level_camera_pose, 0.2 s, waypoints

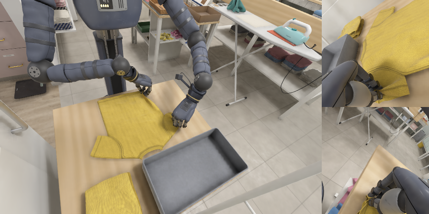R -30 572 564, 1 100 0, 89 -1 45, 0, tips 14 40 124, 21 52 126, 2 49 125, -12 47 121, -28 49 109. L 138 568 377, 1 100 1, 63 -1 78, 0, tips 14 -39 125, 21 -52 126, 3 -50 125, -12 -47 122, -28 -49 109. Base. Camera 1389, 9 77 63, 99 -12 0
R492643391501600500589499545000t500500500i500500500m500500500r500500500l500500500 L535642344501600501563499578000t500500500i500500500m500500500r500500500l500500500 B500500500

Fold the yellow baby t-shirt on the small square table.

R492642391503600502589497545000t507541476i497474487m504489494r500501500 L533637343502600503566497575000t507456474i498526487m502511494r500499500
